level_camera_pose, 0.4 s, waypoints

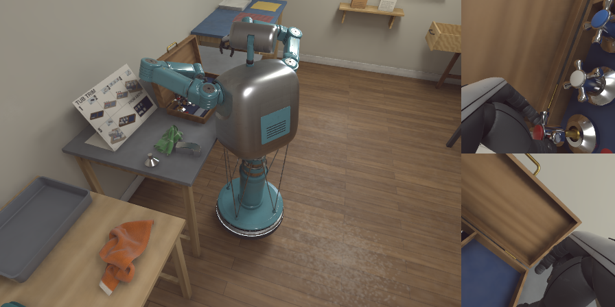R -16 761 1684, -8 100 4, -88 -9 46, 32, tips 15 15 124, 15 79 126, 7 44 74. L -289 915 1404, -24 93 -30, 79 0 -61, 11, tips 15 -28 124, 15 -64 125, 7 -45 63. Base. Camera 1824, 1 69 72, 100 -1 0
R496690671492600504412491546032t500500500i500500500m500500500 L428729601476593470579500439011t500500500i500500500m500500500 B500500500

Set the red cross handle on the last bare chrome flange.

R496690671492600504412491546031m500500499 L427731602476593470579500439000t501484496i503514495m500501501
